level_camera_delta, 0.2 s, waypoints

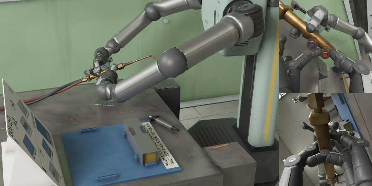R -183 736 1787, 6 2 -100, 42 90 5, 0, tips 0 -16 147, 23 12 146, 0 -20 106, -23 17 148. L -138 715 1749, 0 7 100, 52 -85 6, 12, tips 0 15 144, 23 -79 145, 0 -15 146, -23 -76 146. Base. Camera 1330, 0 42 91, 100 1 0

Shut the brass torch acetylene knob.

R500499500500500500500t500521491i500490496m500493499r500485493 L501500498500500500499t500500500i500498499m500500499r500498499 B500500500
